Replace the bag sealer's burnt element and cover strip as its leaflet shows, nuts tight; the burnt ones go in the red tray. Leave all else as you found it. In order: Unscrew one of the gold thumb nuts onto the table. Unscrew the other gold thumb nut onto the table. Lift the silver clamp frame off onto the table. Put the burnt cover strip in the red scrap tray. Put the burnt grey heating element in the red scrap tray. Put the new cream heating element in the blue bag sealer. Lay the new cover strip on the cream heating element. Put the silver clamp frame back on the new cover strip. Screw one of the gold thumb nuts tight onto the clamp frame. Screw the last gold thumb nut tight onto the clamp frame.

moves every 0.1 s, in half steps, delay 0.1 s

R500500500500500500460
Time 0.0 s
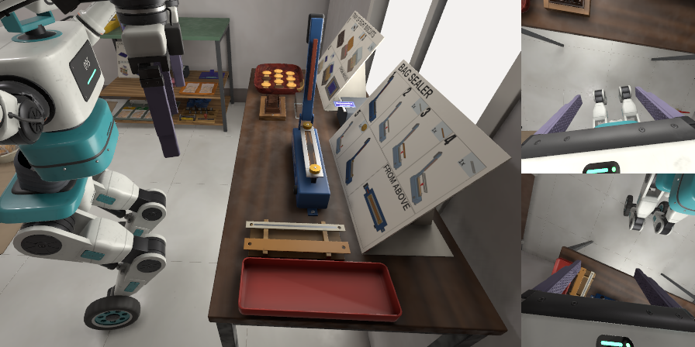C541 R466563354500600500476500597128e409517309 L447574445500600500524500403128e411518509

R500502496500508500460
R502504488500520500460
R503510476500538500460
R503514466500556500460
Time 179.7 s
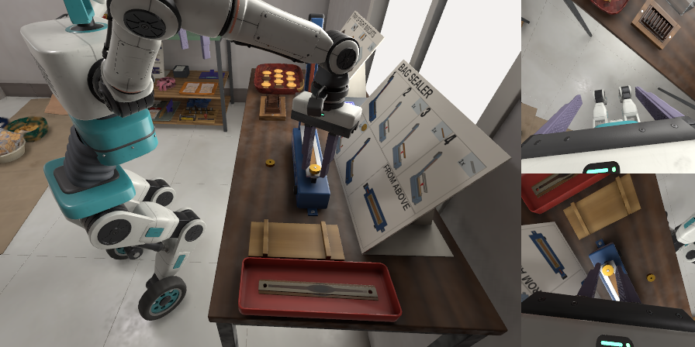C541 R538602373500600500419500559036e469511354 L450574496500600500566500425128e388518537

R498480500500494502500
R494480504498482502500
R488484508496466502500
R482492513494450502500
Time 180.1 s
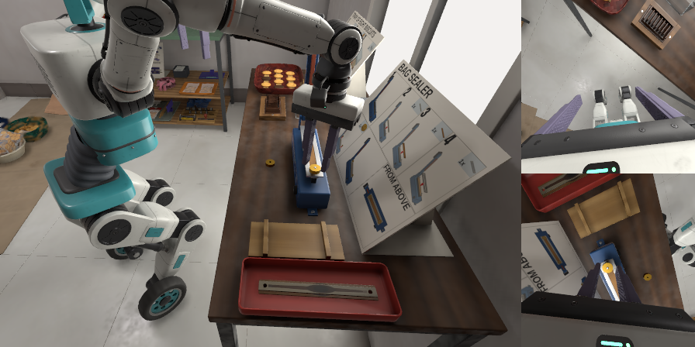C541 R537597373499600499414500551036e467510354 L450574496500600500567500425128e388518537

R479500515494436502500
R475506517492428502500
R475508519490424500500
R473510519490424500500e489510480
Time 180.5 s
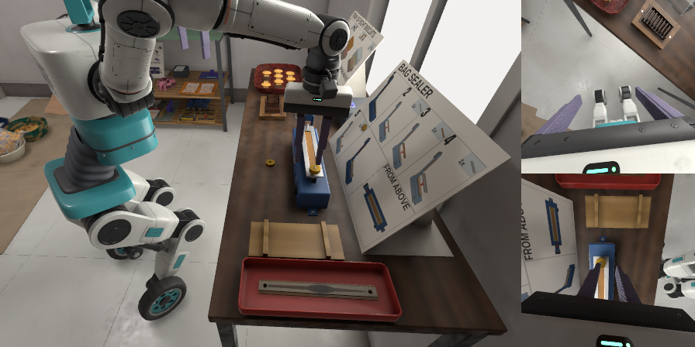C541 R533597376500600494401500511036e466511352 L450574496500600500567500425128e388518537

R475510519492424498500
R477512519492424498500
R477512521492424496500
R477512523494422496500
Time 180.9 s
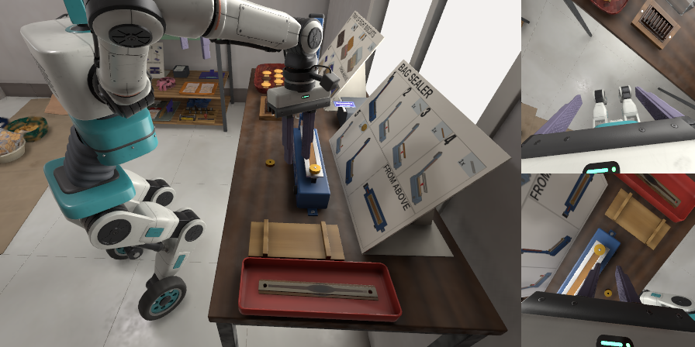C541 R527599380506599488411500454036e463513347 L450574496500600500566500425128e388518537

R479512523494422494500
R481512523496424492500
R481512523496424492500
R483512525498424492500
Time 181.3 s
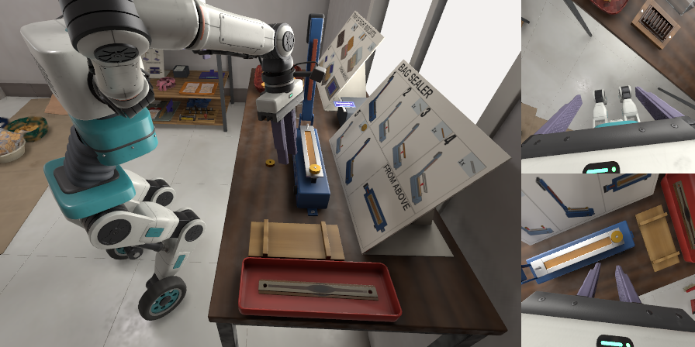C541 R522602385518598491453500412036e458516341 L450574496500600500566500425128e388518537

R485512527500424492500
R485512527500424492500
R485512529500424492500
R487512528502422492500
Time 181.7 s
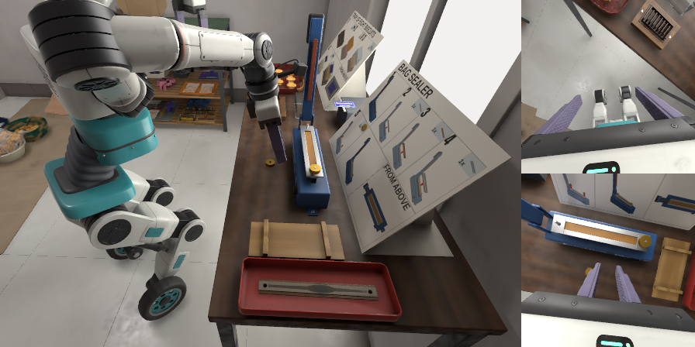C541 R519605391527596503509500400036e453523334 L450574496500600500566500425128e388518537

R487514528504422494500
R487514530506422494500
R489516528506426494500
R489518526506430494500
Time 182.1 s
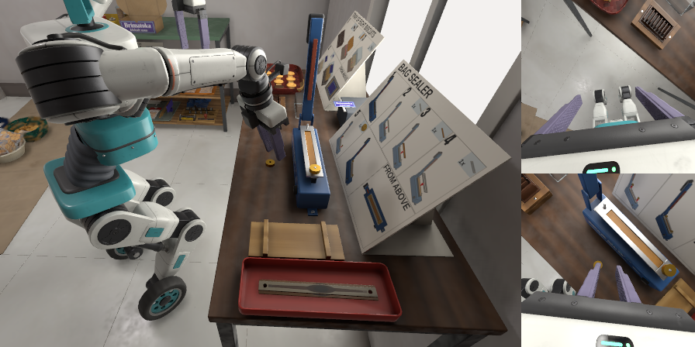C541 R516608398525594521563500423036e450531328 L450574496500600500566500425128e388518537

R491518522506438496500
R493518518504450498500
R494518514504464498500
R494518510502476498500
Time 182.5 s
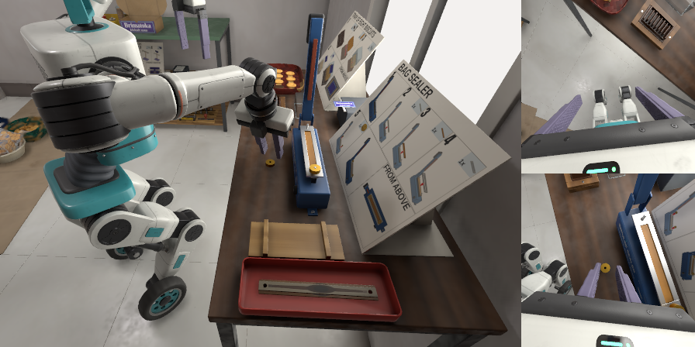C541 R514611403515593534591500459036e452539326 L450574496500600500566500425128e387518537

R498514504500488498500
R500508500500496500500
hold
hold
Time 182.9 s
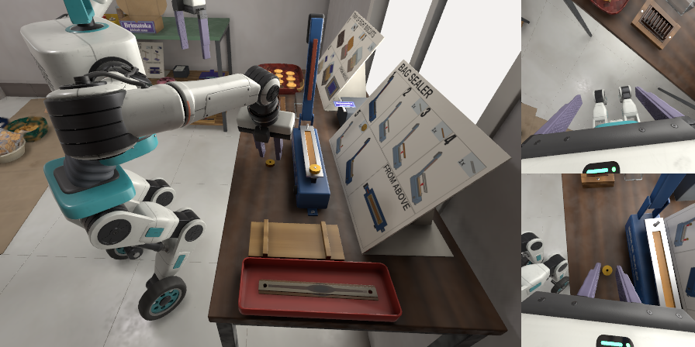C541 R513614404512592537595500470036e453541326 L450574496500600500567500425128e387518537

hold
hold
R500502500500494500500
R498504500500488500500
R498508500500482500500
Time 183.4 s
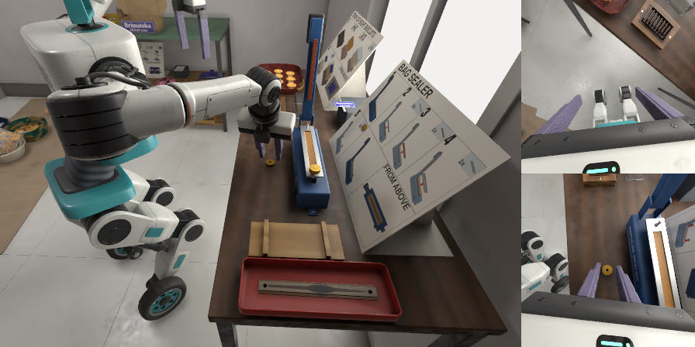C541 R513615404511592538596500473036e454541326 L450574496500600500567500425128e388518537

R500512500500478500500
R500518500500482500500
R498524500500488500500
R500522500500494500500
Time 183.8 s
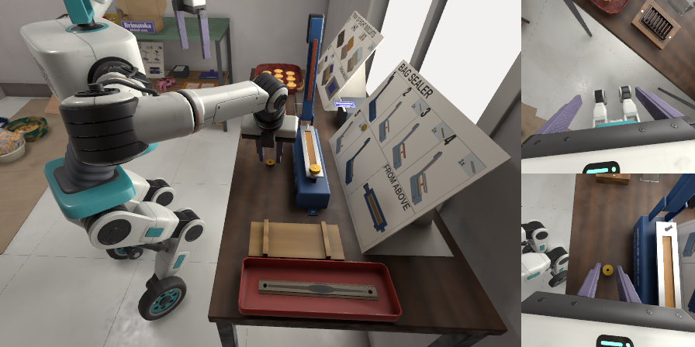C541 R513618404505592539599500486036e456543326 L450574496500600500566500425128e388518537

R500518500
R500510500
hold
hold
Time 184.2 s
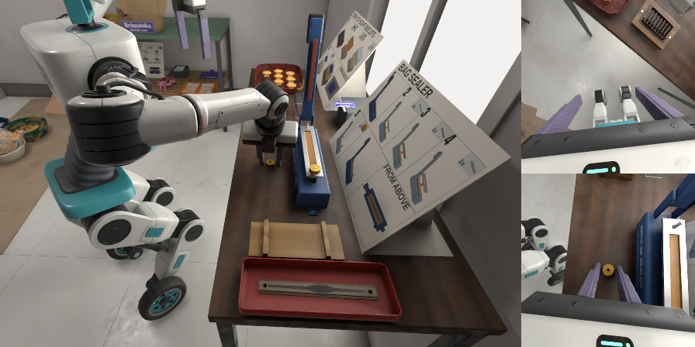C541 R513621404505592539599500488036e457544326 L450574496500600500567500425128e388518537

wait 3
Re500472510
Re501448518
Re501444522
Re501446524
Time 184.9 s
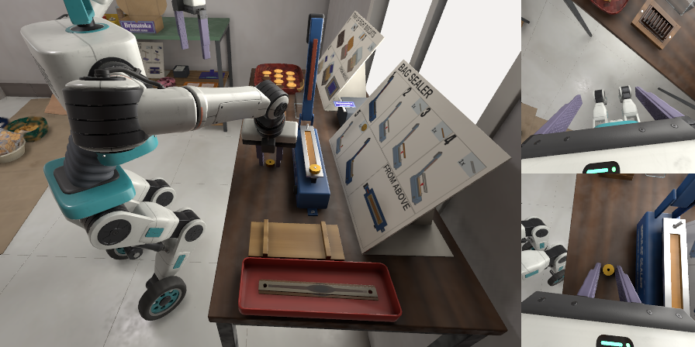C541 R513621404505592539599500488036e457538328 L450574496500600500567500425128e388518536

Re503448526
Re503450528
Re503450532
Re503452534
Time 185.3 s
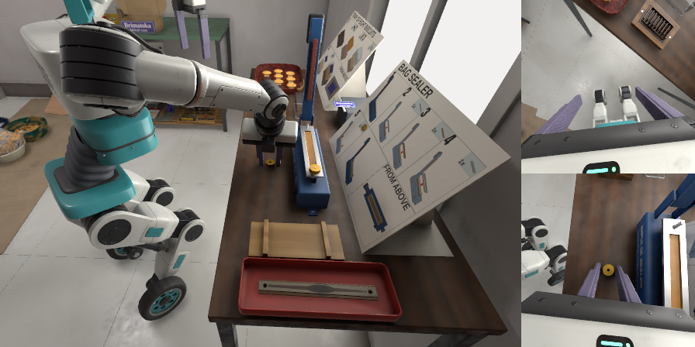C541 R513621404505592539599500488036e458526334 L450574496500600500566500425128e388518537

Re505456536
Re505460536
hold
Re502490508
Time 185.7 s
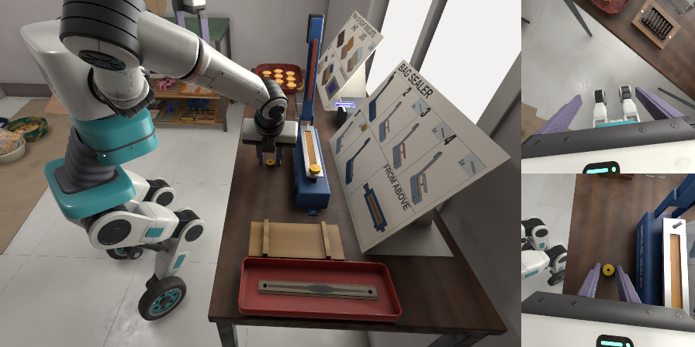C541 R513621404505592539599500488036e459517342 L450574496500600500567500425128e388518536

hold
hold
hold
R500500500500500500480
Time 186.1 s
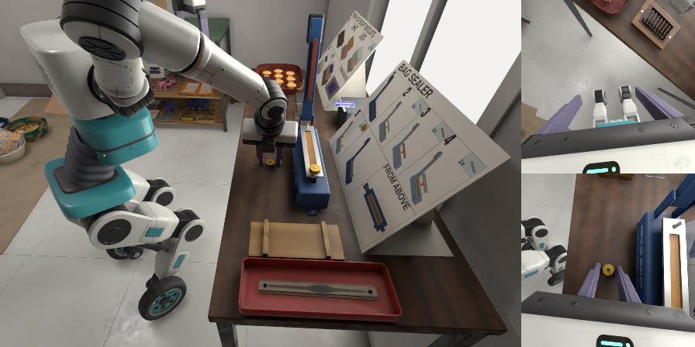C541 R513621404505592539599500488036e460515343 L450574496500600500566500425128e388518537

hold
hold
hold
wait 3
R500494500
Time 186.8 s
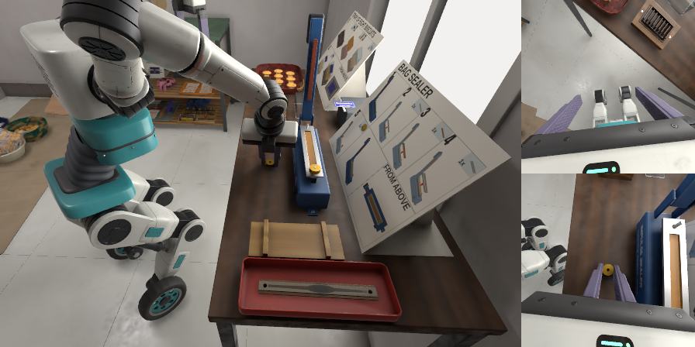C541 R513621404505592539599500488024e459515343 L450574496500600500567500425128e388518537

R500486500
R498476502500496500500
R496470506500492500500
R489466516500480500500
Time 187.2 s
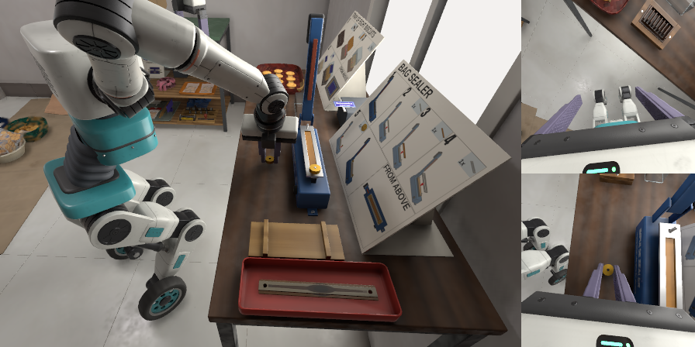C541 R512617404504592539599500490024e458515343 L450574496500600500567500425128e388518537

R483464527500464500500
R495466532500452500500
R515466531500446500500
R531468527500442502500e570542512
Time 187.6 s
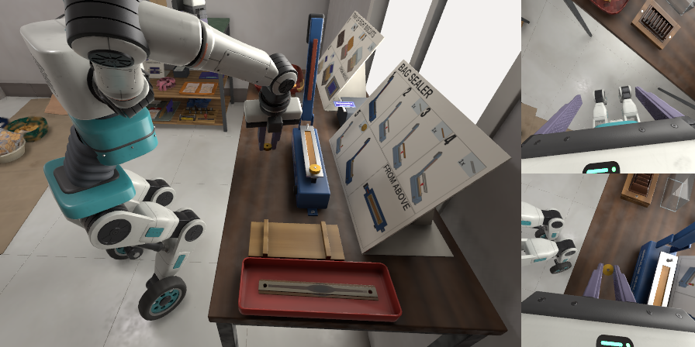C541 R512609411491592537597500524024e463519342 L450574496500600500566500425128e388518537

R543470525502442500500e579544523
R549470524502444500500e581542533
R553470520500444500500e578530549
R555470518500446500500e568508570
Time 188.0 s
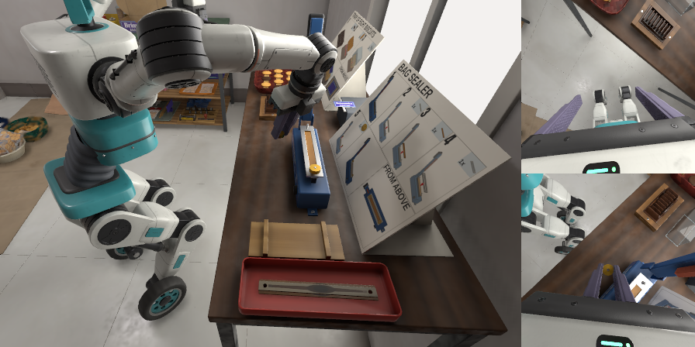C541 R521603415476592531581501559024e477526346 L450574496500600500566500425128e387518537

R557470520500446498500
R555472520500448498500
R549476518502450500500
R543484517502456500500
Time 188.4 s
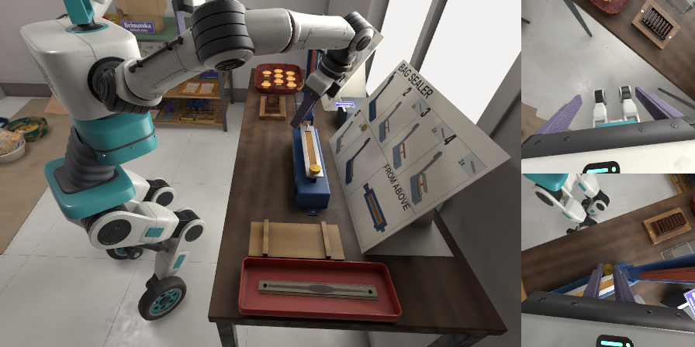C541 R532596419466592519550501586024e491526364 L450574496500600500567500425128e388518536

R534492513500466498500
R524500509500476498500
R514508506500486498500
R506510502
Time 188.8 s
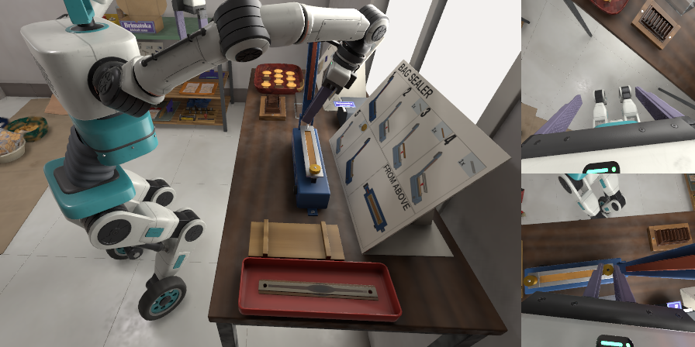C541 R539595422462592511529500596024e497528380 L450574496500600500567500425128e388518536

hold
hold
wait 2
R500500502
R500502502
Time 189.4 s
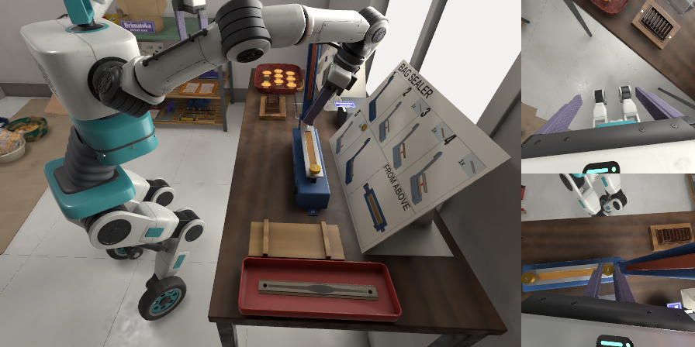C541 R539596422463592511528500596024e498529381 L450574496500600500566500425128e388518537

R500506502
R500510500
R500514500
R500516500
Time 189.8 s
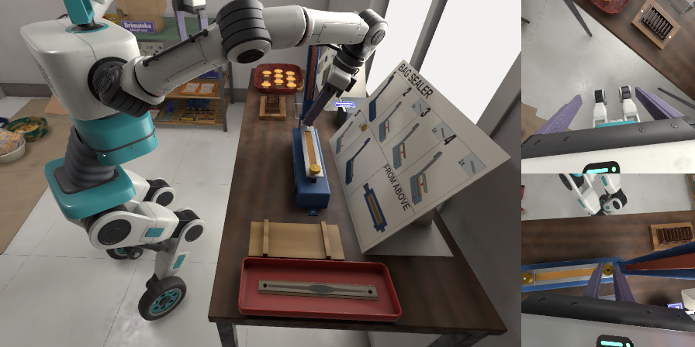C541 R539598422463592511528500596024e498529381 L450574496500600500567500425128e388518537

R500514500
R500510500
R500506500
hold
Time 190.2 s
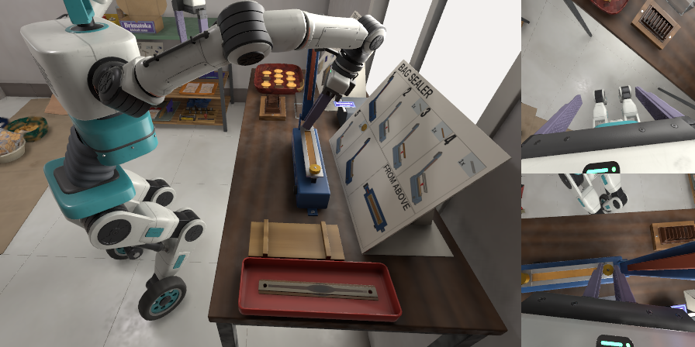C541 R539600422463592511528500596024e498530380 L449574496500600500566500425128e388518537

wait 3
R502504500500548500500
R502502502500598500500
R502502502500618500500
R504502502500618500500e439478406
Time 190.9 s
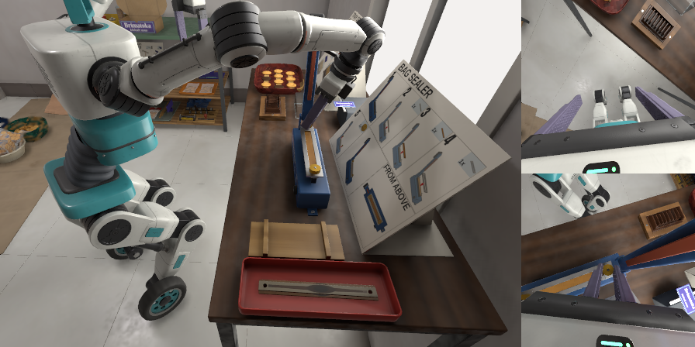C541 R539600422469592523560500580024e495529371 L449574496500600500566500425128e388518537

R504502502500618500500
R504502502500616500500e428448456
R504502502500616502500e426422499
R504502500502614502500
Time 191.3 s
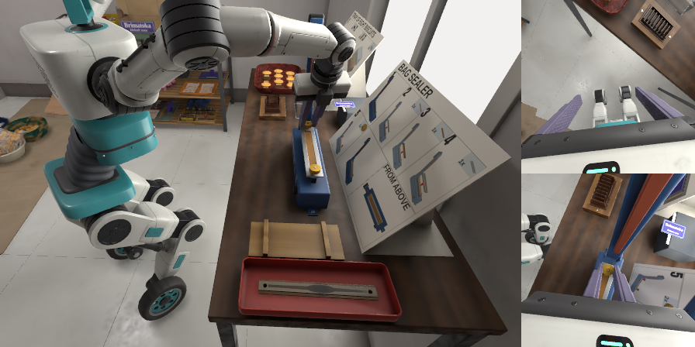C541 R540600422499592539600499504024e480521355 L449574496500600500566500425128e388518537

R504502500500594502500
R502502500500574504500
R502502500500564502500e476454555
R502502500500562502500e489478526
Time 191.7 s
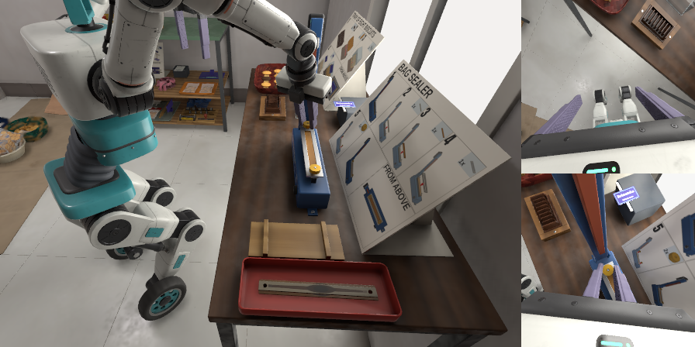C541 R540600422525592530577500436024e468503366 L449574496500600500567500425128e388518536

R502502500500564502500e500496508
R502502498500564502490e506502506
R502502498500564502500e514504508
R502502500502546502500e514504506
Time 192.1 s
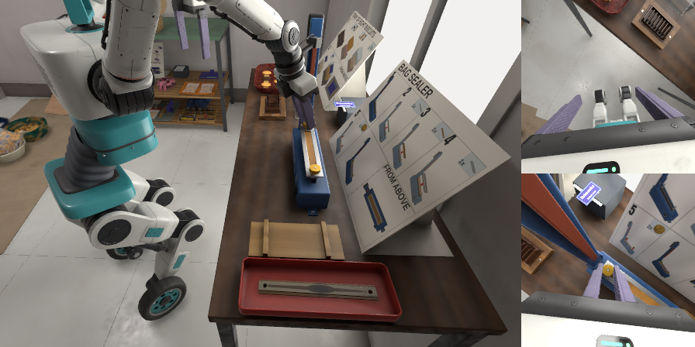C541 R541600422536592515539499408024e466500371 L450574496500600500567500425128e388518537

R500502500502520500500e508504500
hold
hold
hold
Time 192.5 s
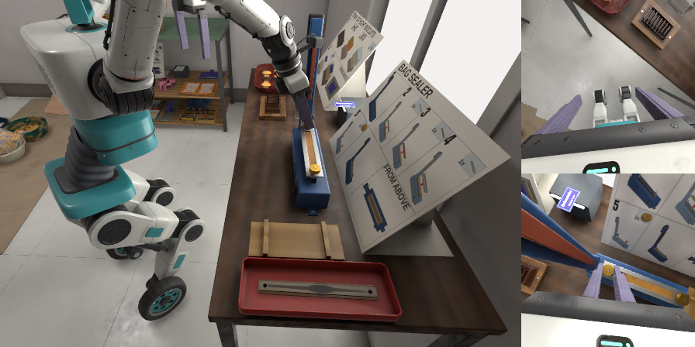C541 R541600422539592507519499402024e468500372 L450574496500600500566500425128e388518537

hold
R500502500502500500510
R500502500502498500509e505512482
R500502500502492502500e511520468
R500502500502480502500
R502502502500448500500
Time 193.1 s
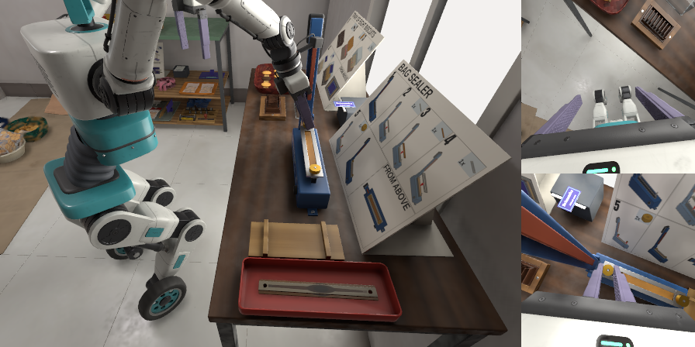C541 R541600422538592508521500402030e469502369 L450574496500600500567500425128e388518537

R500500502500418500500
R500500502502404500500
R498500502500400500500
R498500504498398500500
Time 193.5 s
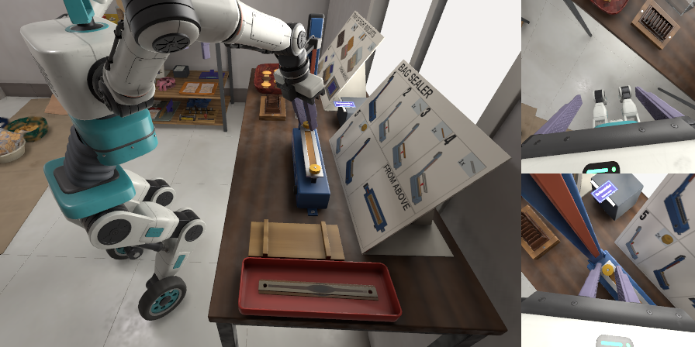C541 R541600422528592527568500427033e473519349 L450574496500600500566500425128e387518537

R498500504500394500500
R498502500500392500500
R498502498500394500500
R496500498500396500500
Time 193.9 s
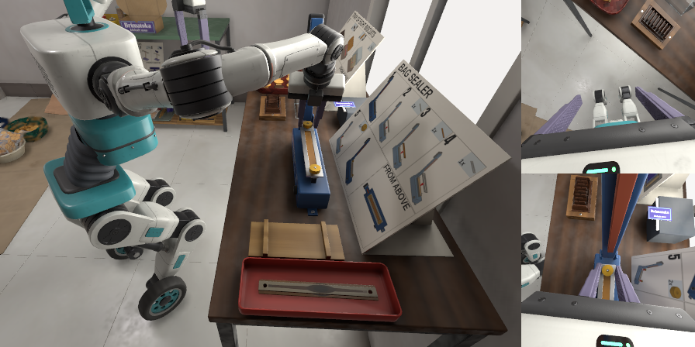C541 R540600423501592539600500498033e484538346 L450574496500600500567500425128e387518537

R496500500500392498500
R498500500500388498500
R498502500500388500500
R498502500500396500500
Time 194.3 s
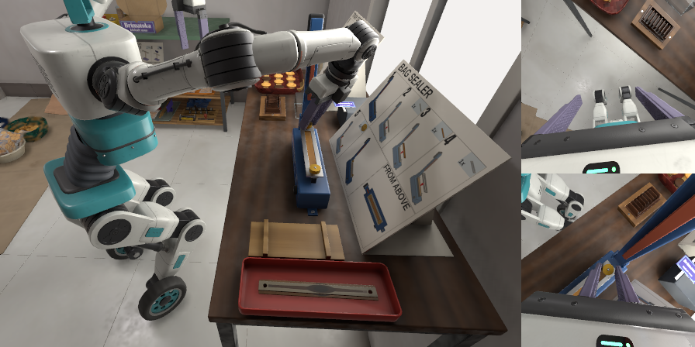C541 R540600422472592527570500571033e495534364 L450574496500600500566500425128e388518537

R500502500500436500500
R500502500500478498500
hold
hold
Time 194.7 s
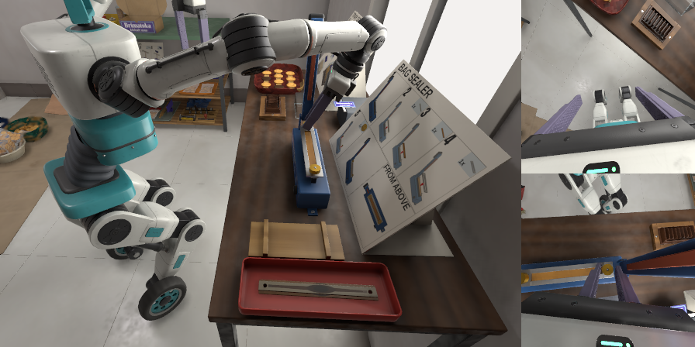C541 R539600422462592511527500596033e500534378 L450574496500600500566500425128e388518537

hold
hold
R502500498
R502500498
hold
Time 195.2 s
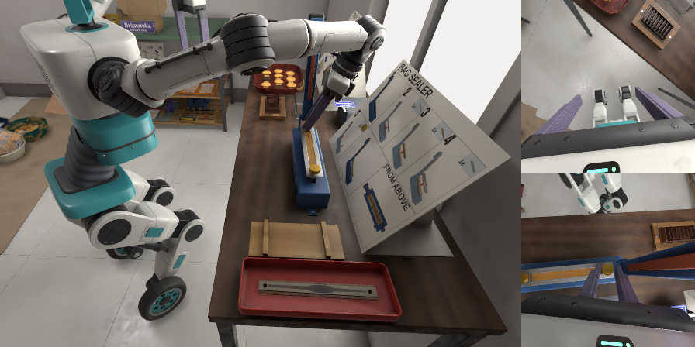C541 R540600422463592511528500596033e500534378 L450574496500600500567500425128e388518537

hold
R500500500500502500483
hold
R500500500500508500500
R500500500500520500500
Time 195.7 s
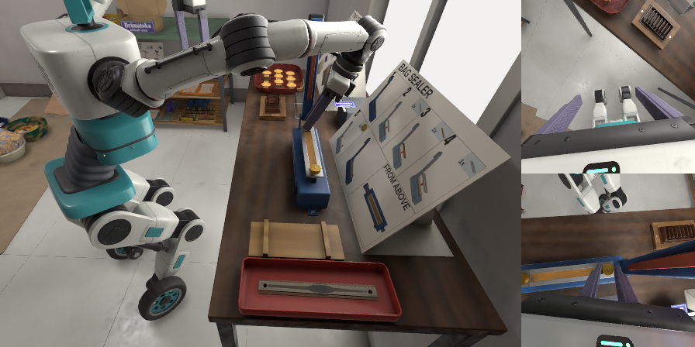C541 R540600422463592511529500596026e500534377 L450574496500600500567500425128e388518537

R500500500500556500500
R502500502500594500500e465494417
R502500502500612500500
R504502500500614500500
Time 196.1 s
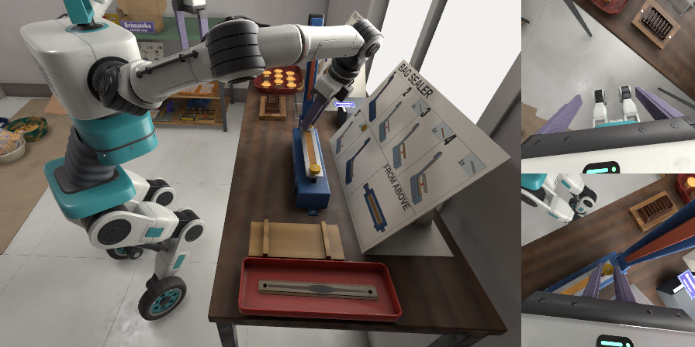C541 R540600422474592528573500569025e495533366 L450574496500600500566500425128e388518537

R504502500500612502500
R504502502500610502500
R504502502502608500500e445470460
R504502500502608500500
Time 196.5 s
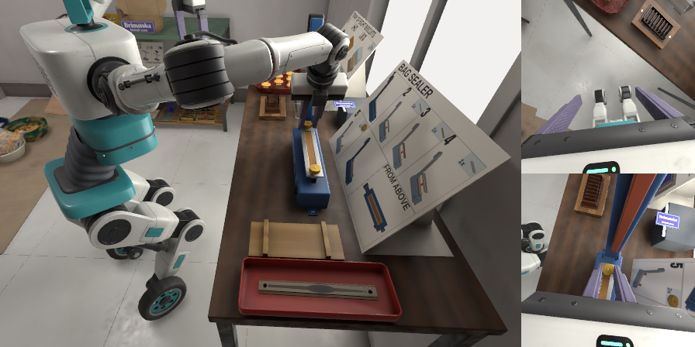C541 R540600422504592538600499491025e484535347 L449574496500600500566500425128e388518537

R504502500500606502500
R504500498500604502500
R502500496502598502500
R502500496502590502500e470402611
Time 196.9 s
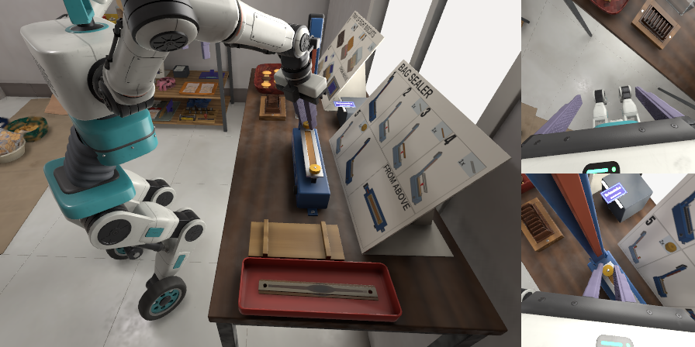C541 R541600422533592522556500417024e470510358 L449574496500600500567500425128e388518536

R500500496500582502500e482430605
R500500498500554502500e496472558
R500500498500522502500
hold
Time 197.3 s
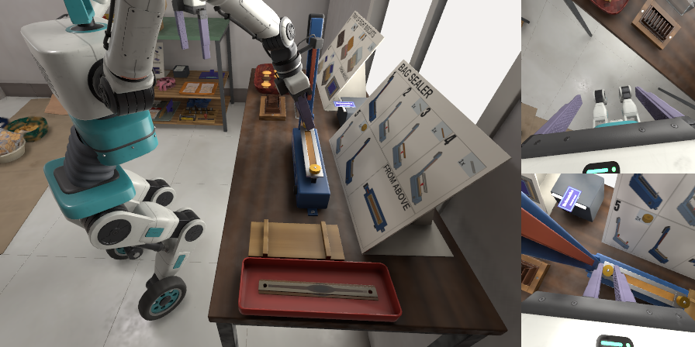C541 R541600422539592508520500402024e468500372 L450574496500600500567500425128e388518537

hold
R500500500500498500510e506508488
R500500500500496502509e509512480
R498500500500492502500e509518472
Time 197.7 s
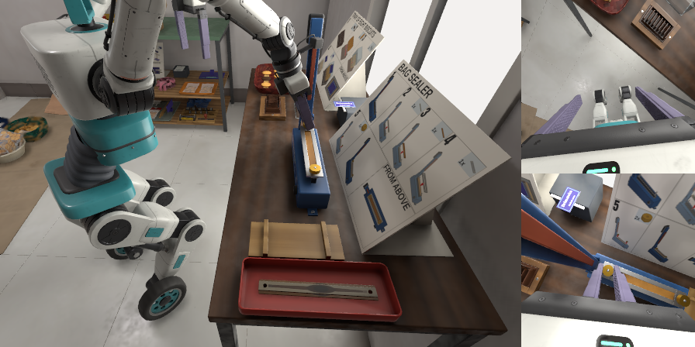C541 R541600422539592508520500402024e468501371 L450574496500600500567500425128e388518537

R498500500500482500500e509526460
R500500500500450500500
R500500500500418500500
R500502502500402500500
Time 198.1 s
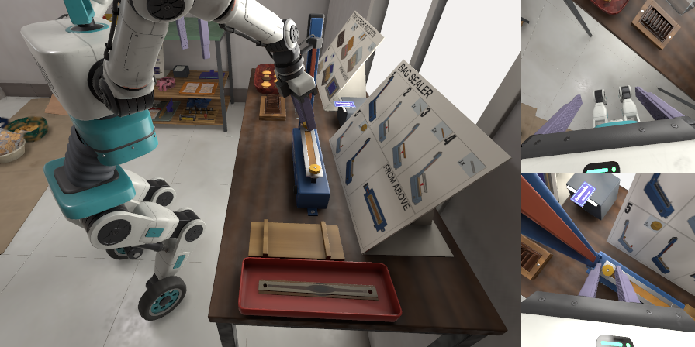C541 R541600422535592518546500411033e471508361 L449574496500600500567500425128e387518537

R498502502500400502500
R498500504500398500500
R498502502500394500500
R496502500498394500500
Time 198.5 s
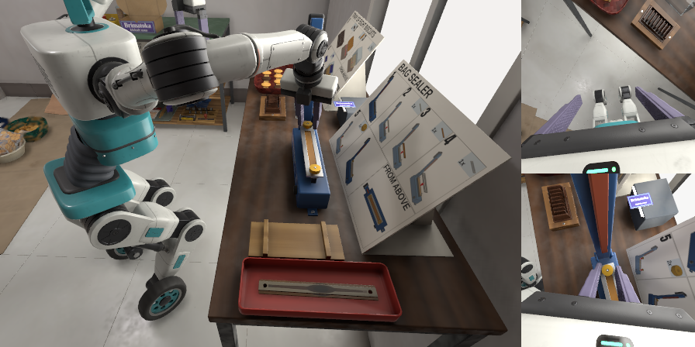C541 R541600423513592537595500468033e478532344 L450574496500600500566500425128e387518537

R496502498498394500500
R498500498500394498500
R498500500500390498500
R498500500500388500500
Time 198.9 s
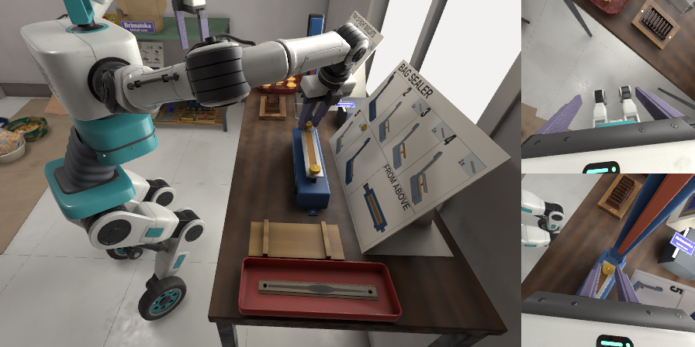C541 R540600422482592534589500546033e489537353 L450574496500600500567500425128e387518536

R498502502500388500500e544480611
R498502500500398500500
R500502498500436500500
R500502498
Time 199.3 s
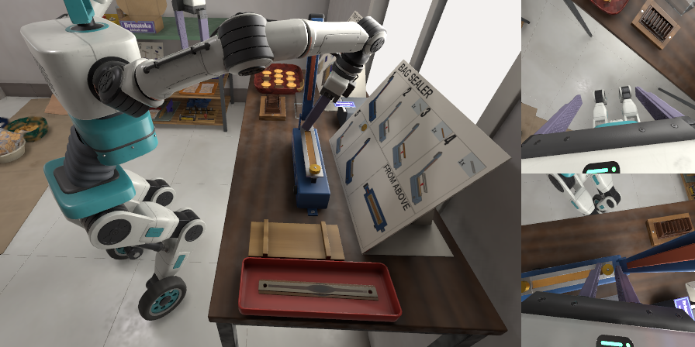C541 R540600422462592512531501595033e499533376 L450574496500600500567500425128e388518537

hold
hold
R502500500500502498483
hold
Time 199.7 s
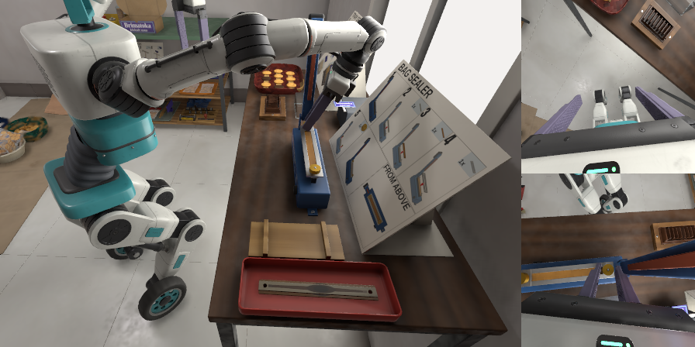C541 R539600422462592511528500596033e500533378 L450574496500600500566500425128e388518537

R500500500500508500500
R500500500500522500500
R500500502500558500500
R502500502500594500500
